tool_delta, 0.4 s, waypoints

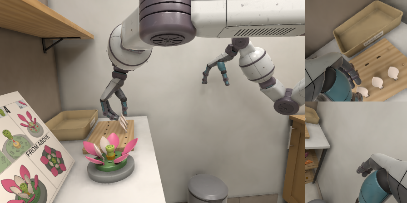R 353 129 1072, 0 100 0, -66 0 75, 119, tips 21 -14 152, 30 130 154, 6 130 155. L -156 239 834, 35 94 3, 93 -35 9, 20, tips 21 -38 153, 34 -78 154, 9 -78 154. Base. Camera 1151, -1 21 98, 100 2 0

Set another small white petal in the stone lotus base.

R500499500500500500500t500500500 L499486531500499500501t500500500i500500500m500500500 B500500500
